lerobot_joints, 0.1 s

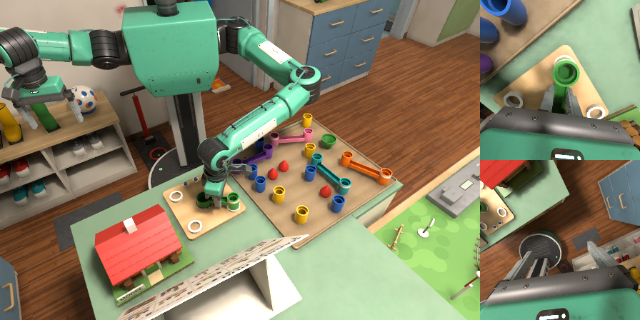R joints 140 67 -118 118 -65 98 -132, 451 -353 1071, 0 0 -100, 0 -100 0, 110. L joints 87 22 -98 86 88 -81 130, 623 57 803, 0 1 -100, 91 -42 -1, 23. Torso joints 534. Base. Camera 1192 1 1561, -68 15 -71, 23 97 -1
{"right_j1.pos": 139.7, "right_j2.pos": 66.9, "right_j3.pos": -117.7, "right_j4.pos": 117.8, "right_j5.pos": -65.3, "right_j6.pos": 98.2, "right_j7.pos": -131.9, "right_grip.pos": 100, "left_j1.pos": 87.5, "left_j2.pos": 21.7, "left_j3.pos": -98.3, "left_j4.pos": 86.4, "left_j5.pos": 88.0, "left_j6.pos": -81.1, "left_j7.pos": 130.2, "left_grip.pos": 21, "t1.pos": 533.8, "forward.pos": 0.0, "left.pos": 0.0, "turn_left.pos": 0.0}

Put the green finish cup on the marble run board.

{"right_j1.pos": 139.7, "right_j2.pos": 66.9, "right_j3.pos": -117.7, "right_j4.pos": 117.8, "right_j5.pos": -65.3, "right_j6.pos": 98.2, "right_j7.pos": -132.0, "right_grip.pos": 100, "left_j1.pos": 87.2, "left_j2.pos": 21.7, "left_j3.pos": -98.3, "left_j4.pos": 86.3, "left_j5.pos": 88.0, "left_j6.pos": -80.8, "left_j7.pos": 130.0, "left_grip.pos": 11, "t1.pos": 533.7, "forward.pos": 0.0, "left.pos": 0.0, "turn_left.pos": 0.0}
